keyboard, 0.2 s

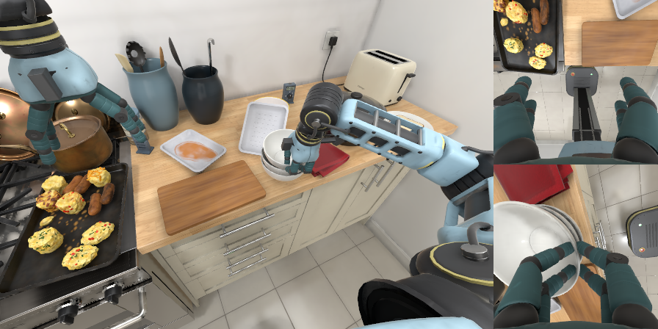R 133 406 399, -2 96 27, 10 27 -96, 0, tips 18 -8 129, 19 6 131, -19 7 131, -19 -7 130. L -248 211 268, 0 100 0, 91 0 40, 112, tips 19 66 131, 19 -66 131, -19 -66 131, -19 66 131. Camera 518, 0 71 70, 100 0 0

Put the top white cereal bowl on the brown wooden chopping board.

R> r18 thumb -1 1 0
